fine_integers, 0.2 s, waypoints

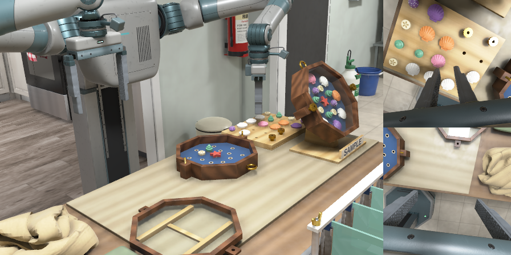R 463 -380 266, 0 0 -100, 0 -100 0, 128. L 507 224 97, 0 0 -100, 57 -82 1, 30. Base. Camera 1359 -962 566, -66 66 -34, 72 69 -5
46312,-38040,26603,-31406,6,27,12800,50738,22417,9692,29932,9343,39,3037,0,0,0

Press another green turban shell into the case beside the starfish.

46301,-37987,26622,-31412,7,44,12800,50623,28585,8821,30563,7385,62,3037,-6,-19,1
